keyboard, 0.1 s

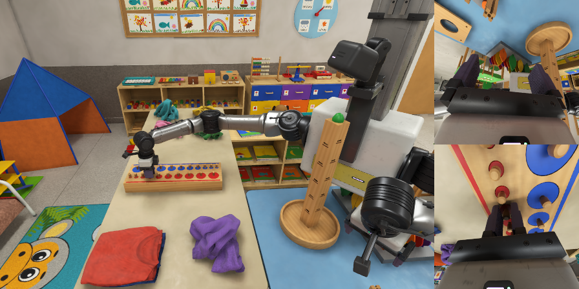R -311 680 875, 1 100 0, -3 0 100, 19. L 361 467 353, 32 91 24, -60 0 80, 94. Base. Camera 754, 0 51 86, 100 0 0

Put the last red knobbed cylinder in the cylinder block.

R> r10 w2 z8
